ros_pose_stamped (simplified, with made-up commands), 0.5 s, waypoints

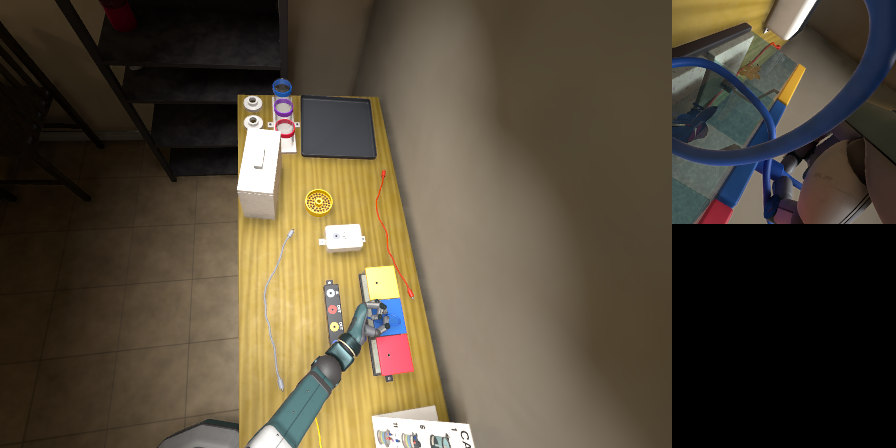R 399 -781 930, -20 -97 -15, 98 -21 5, 0, tips 16 37 105, 19 53 108, 6 45 63. Base. Camera 385 -480 1818, 32 -26 -91, -35 -93 14
pose: {position: {x: 0.3987, y: -0.7812, z: 0.9305}, orientation: {x: 0.599, y: 0.466, z: -0.495, w: 0.424}}
gripper: {position: 0.0000}
thumb: {thumb_x: 0.0163, thumb_y: 0.0374, thumb_z: 0.1054}
index: {index_x: 0.0190, index_y: 0.0526, index_z: 0.1076}
middle: {middle_x: 0.0064, middle_y: 0.0446, middle_z: 0.0631}
base: {forward: 0.0000, left: 0.0000, turn_left: 0.000}

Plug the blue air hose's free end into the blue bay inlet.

pose: {position: {x: 0.3987, y: -0.7812, z: 0.9165}, orientation: {x: 0.598, y: 0.468, z: -0.496, w: 0.422}}
gripper: {position: 0.0003}
thumb: {thumb_x: 0.0199, thumb_y: 0.0535, thumb_z: 0.0958}
index: {index_x: 0.0226, index_y: 0.0373, index_z: 0.0972}
middle: {middle_x: 0.0064, middle_y: 0.0444, middle_z: 0.0632}
base: {forward: -0.0005, left: 0.0000, turn_left: 0.000}
